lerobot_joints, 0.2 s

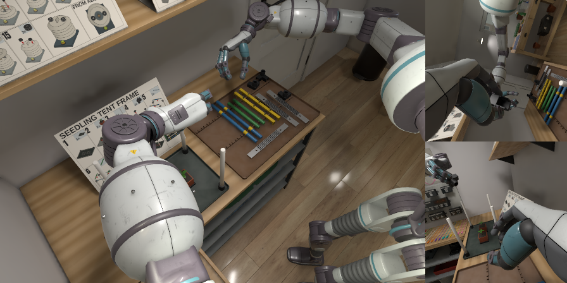R joints -17 70 31 100 -47 63 158, 500 -500 289, -10 74 -67, 94 30 18, 36, tips 21 29 153, 34 86 154, 10 86 154. L joints 114 25 -101 87 -8 60 50, 621 -181 453, 4 -75 -66, 85 37 -37, 21, tips 21 -36 153, 34 -77 155, 9 -79 154. Torso joints 534. Base. Camera 532 303 1003, 4 -57 -82, -100 -6 -1
{"right_j1.pos": -16.7, "right_j2.pos": 69.5, "right_j3.pos": 31.3, "right_j4.pos": 99.7, "right_j5.pos": -46.6, "right_j6.pos": 62.9, "right_j7.pos": 158.3, "right_grip.pos": 30, "right_thumb_x.pos": 21.3, "right_thumb_y.pos": 29.4, "right_thumb_z.pos": 152.9, "right_index_x.pos": 33.6, "right_index_y.pos": 86.3, "right_index_z.pos": 154.5, "right_middle_x.pos": 9.5, "right_middle_y.pos": 85.8, "right_middle_z.pos": 154.3, "left_j1.pos": 114.2, "left_j2.pos": 24.9, "left_j3.pos": -101.0, "left_j4.pos": 86.8, "left_j5.pos": -7.7, "left_j6.pos": 59.5, "left_j7.pos": 49.6, "left_grip.pos": 18, "left_thumb_x.pos": 21.3, "left_thumb_y.pos": -36.3, "left_thumb_z.pos": 152.7, "left_index_x.pos": 34.3, "left_index_y.pos": -77.2, "left_index_z.pos": 154.7, "left_middle_x.pos": 8.5, "left_middle_y.pos": -78.9, "left_middle_z.pos": 154.5, "t1.pos": 533.5, "forward.pos": 0.0, "left.pos": 0.0, "turn_left.pos": 0.0}

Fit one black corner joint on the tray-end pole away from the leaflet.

{"right_j1.pos": -23.5, "right_j2.pos": 65.6, "right_j3.pos": 40.3, "right_j4.pos": 102.6, "right_j5.pos": -58.0, "right_j6.pos": 63.3, "right_j7.pos": 161.6, "right_grip.pos": 30, "right_thumb_x.pos": 21.5, "right_thumb_y.pos": 29.3, "right_thumb_z.pos": 152.9, "right_index_x.pos": 33.7, "right_index_y.pos": 85.7, "right_index_z.pos": 154.5, "right_middle_x.pos": 9.5, "right_middle_y.pos": 85.8, "right_middle_z.pos": 154.2, "left_j1.pos": 117.6, "left_j2.pos": 21.6, "left_j3.pos": -104.6, "left_j4.pos": 84.9, "left_j5.pos": -11.1, "left_j6.pos": 64.8, "left_j7.pos": 52.2, "left_grip.pos": 5, "left_thumb_x.pos": 25.3, "left_thumb_y.pos": -72.3, "left_thumb_z.pos": 138.7, "left_index_x.pos": 30.3, "left_index_y.pos": -57.2, "left_index_z.pos": 146.7, "left_middle_x.pos": 7.5, "left_middle_y.pos": -60.9, "left_middle_z.pos": 146.5, "t1.pos": 534.4, "forward.pos": -0.2, "left.pos": 0.0, "turn_left.pos": 0.0}
